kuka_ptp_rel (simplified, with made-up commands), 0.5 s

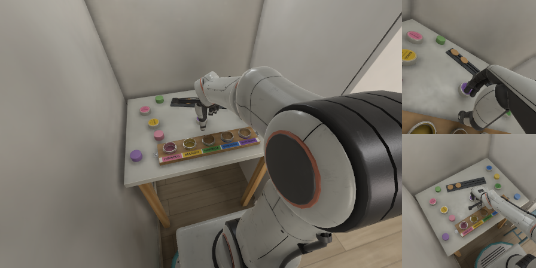R joints 1 -5 125 -26 30 20, 573 -16 67, -2 0 -100, 97 -25 -2, 52, tips 21 30 177, 34 103 178, 9 103 178, -14 56 92, -30 55 84. Torso joints 417. Camera 17 136 622, 65 -17 -74, -25 -97 0

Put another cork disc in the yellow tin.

PTP_REL {A1 -1.44, A2 17.01, A3 -20.04, A4 -1.54, A5 4.38, A6 0.95}
GRIP(52.1)
